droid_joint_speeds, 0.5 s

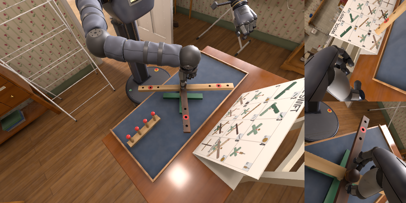R joints 82 27 -91 64 111 -82 -91, 578 -142 132, 12 -17 -98, -56 80 -21, 38, tips 15 20 125, 24 73 126, 6 72 125, -10 40 66, -21 39 59. L joints 71 58 -81 101 57 -32 11, 629 220 185, 38 -1 -93, -71 65 -29, 22, tips 16 -21 107, 17 -72 108, 6 -43 74, -10 -40 66, -22 -39 59. Torso joints 678. Base. Camera 835 -472 659, -47 26 -85, 66 73 -14

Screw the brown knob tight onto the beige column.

[0.00, 0.01, 0.00, 0.02, 0.00, 0.00, 0.01, 0.86, 0.000, 0.014, 0.000, 0.000, -0.020, 0.000, 0.000, -0.017, 0.000, 0.000, 0.000, 0.000, 0.000, 0.000, 0.000, 0.00, 0.00, 0.00, 0.00, 0.00, 0.00, 0.00, 0.77, 0.000, 0.000, 0.000, 0.000, 0.000, 0.000, 0.000, 0.000, 0.000, 0.000, 0.000, 0.000, 0.000, 0.000, 0.000, 0.000, 0.000, 0.000, 0.000]
